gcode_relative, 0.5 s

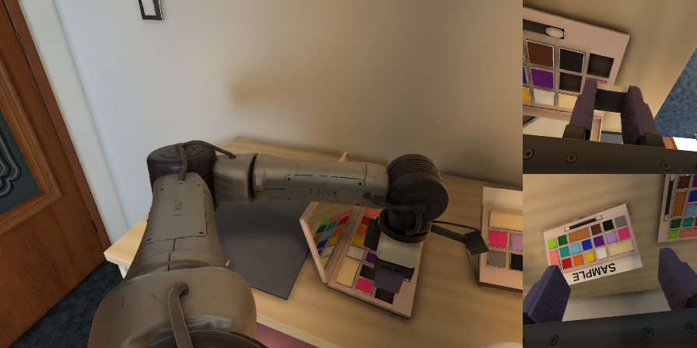R 516 -51 1088, 0 0 -100, 0 100 0, 94. L 419 148 858, -1 1 -100, -100 1 1, 29. Base. Camera 11 182 1290, 76 36 -54, 41 -91 -3

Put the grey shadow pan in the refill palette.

T2 G91 G1 X11.4 Y-5.9 Z-31.1 A-0.1 B-0.2 C-2.7 S0.2
